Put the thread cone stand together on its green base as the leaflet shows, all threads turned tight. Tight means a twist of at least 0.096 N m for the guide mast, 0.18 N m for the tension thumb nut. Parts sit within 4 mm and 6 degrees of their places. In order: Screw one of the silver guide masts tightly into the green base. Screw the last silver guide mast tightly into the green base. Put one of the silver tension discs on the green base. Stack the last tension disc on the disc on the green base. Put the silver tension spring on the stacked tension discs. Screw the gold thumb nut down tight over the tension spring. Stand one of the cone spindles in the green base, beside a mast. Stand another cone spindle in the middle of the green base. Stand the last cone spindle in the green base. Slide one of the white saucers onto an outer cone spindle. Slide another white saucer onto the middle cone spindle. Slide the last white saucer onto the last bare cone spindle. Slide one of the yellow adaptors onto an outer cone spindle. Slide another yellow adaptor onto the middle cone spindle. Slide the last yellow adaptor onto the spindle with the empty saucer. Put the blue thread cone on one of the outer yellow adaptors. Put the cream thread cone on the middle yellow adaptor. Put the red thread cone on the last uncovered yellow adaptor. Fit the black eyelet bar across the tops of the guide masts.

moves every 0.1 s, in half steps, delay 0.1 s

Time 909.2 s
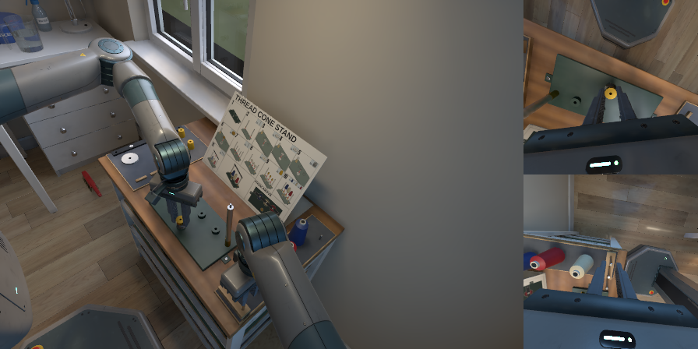C546 R516672309500600500426500432023e541605228 L466689370500600500407500537026e414600433

L497498500500650500500
L497498500500650500500e507482495
L497500500500650500500
L497498500500650500500e508478494
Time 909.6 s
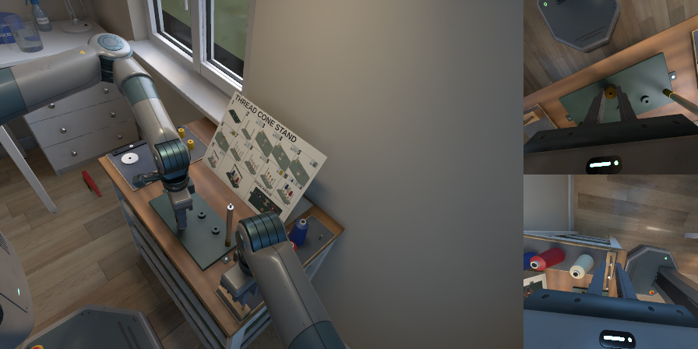C546 R516671309500600501426500432023e541606228 L466689369500600500464500593026e415597433

L497498500500652500500
L496498501500652500500
L496498501500652500500e505482497
L496500501500650500500
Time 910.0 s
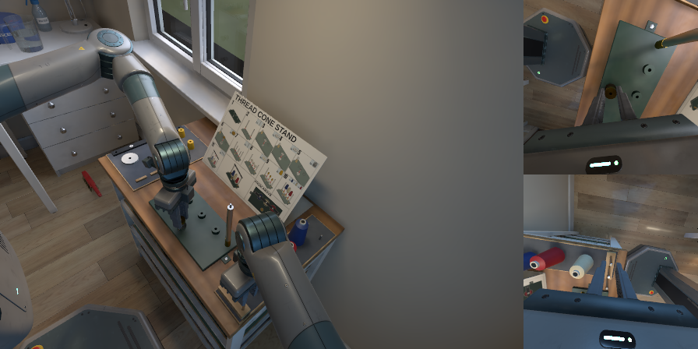C546 R516672309500600500426500432023e541605228 L466689369500600500545500589026e416594432

L496500501500650500500
L497500502500650500500
L497498502500652500500e507484493
L497498502500652500500
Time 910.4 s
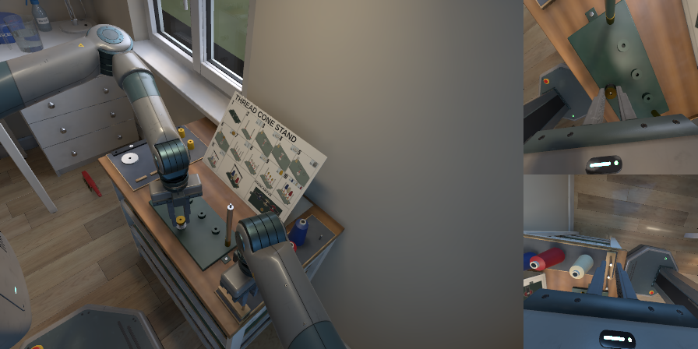C546 R516672309500600500426500432023e541605228 L466689369500600500593500537026e417592431

L498498501502652499500
L498500501502650499500
L498500501502650499500e507484495
L498498501500650500500
